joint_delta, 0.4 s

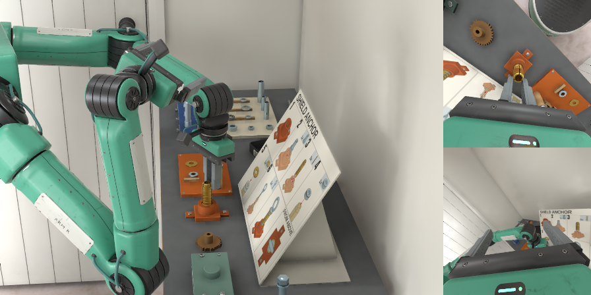R joints 38 34 41 135 -87 98 29, 415 -362 455, 75 65 -7, 57 -71 -42, 110. L joints 85 -10 -91 68 -94 88 -89, 553 -204 87, -1 -1 -100, -22 98 0, 18. Torso joints 587. Camera -7 -1615 951, 34 82 -45, 92 -38 0

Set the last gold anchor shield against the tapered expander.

R500500500500500500500500 L499500500500500500500515
